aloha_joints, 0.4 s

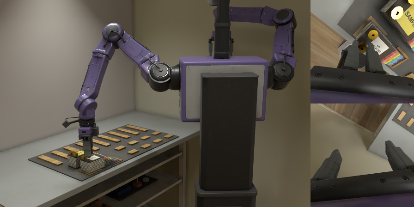R joints 143 19 60 81 102 113 -167, 483 -75 461, 0 0 -100, 0 100 0, 94. L joints 140 37 -80 128 86 -39 121, 48 558 100, 0 0 -100, 99 -11 0, 19. Torso joints 824. Base. Camera -1448 280 678, 97 -1 -24, -1 -100 -1
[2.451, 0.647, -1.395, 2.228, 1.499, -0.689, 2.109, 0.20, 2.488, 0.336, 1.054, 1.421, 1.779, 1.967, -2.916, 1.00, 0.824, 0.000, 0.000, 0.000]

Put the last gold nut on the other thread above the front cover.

[2.452, 0.667, -1.383, 2.220, 1.510, -0.671, 2.089, 0.11, 2.488, 0.336, 1.053, 1.422, 1.779, 1.966, -2.916, 1.00, 0.824, 0.000, 0.000, 0.000]
